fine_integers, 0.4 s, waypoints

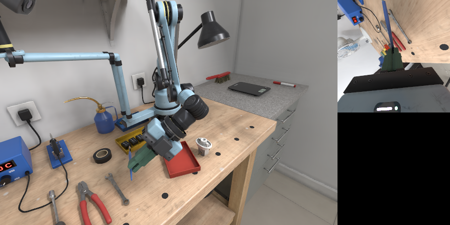R 225 -292 103, -32 -73 -60, 46 44 -77, 4. Camera 543 -415 416, -70 54 -46, 64 77 -7
22480,-29206,10272,-8928,-25985,13632,413

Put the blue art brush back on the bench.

22143,-28507,5676,-3195,-28348,6682,48
